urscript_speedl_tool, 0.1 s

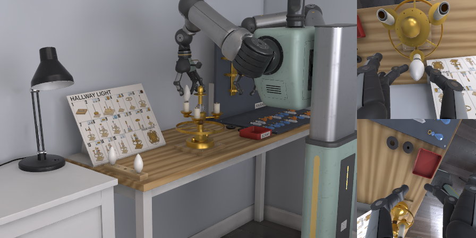R 318 416 2365, 1 100 0, 95 0 -32, 33, tips 0 -26 145, 23 103 129, 0 24 146, -23 100 132. L 34 383 2199, 5 100 -3, -78 2 -63, 35, tips 0 28 145, 23 -78 145, 0 -25 147, -23 -77 145. Base. Camera 630, 0 23 97, 100 0 0

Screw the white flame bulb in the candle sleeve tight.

speedl(in_tool([0.000, 0.000, 0.000, 0.00, 0.00, 0.00]), a=5) # right
rq_move(188) # right
set_thumb([0.000, 0.000, 0.000]) # right
set_index([0.000, 0.000, 0.000]) # right
set_middle([0.000, 0.000, 0.000]) # right
set_ring([0.000, 0.000, 0.000]) # right
speedl(in_tool([0.001, 0.000, 0.004, -0.02, 0.01, -1.81]), a=5) # left
rq_move(180) # left
set_thumb([0.000, 0.000, 0.000]) # left
set_index([0.000, -0.077, -0.046]) # left
set_middle([0.000, 0.000, 0.000]) # left
set_ring([0.000, -0.080, -0.045]) # left
set_base([0.000, 0.000, 0.00])
